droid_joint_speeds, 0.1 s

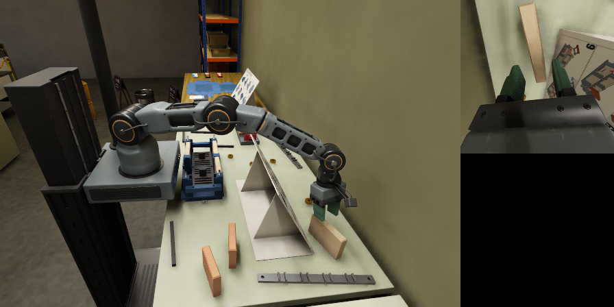R joints 18 71 42 -10 60 56, 673 -232 126, 7 -18 -98, -94 -34 0, 46. Torso joints 579. Base. Camera 307 -779 682, 9 86 -51, 100 -9 2

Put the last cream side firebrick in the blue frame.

[0.02, -0.05, 0.12, 0.00, -0.07, -0.01, 0.51, 0.000, 0.000, 0.000, 0.00]
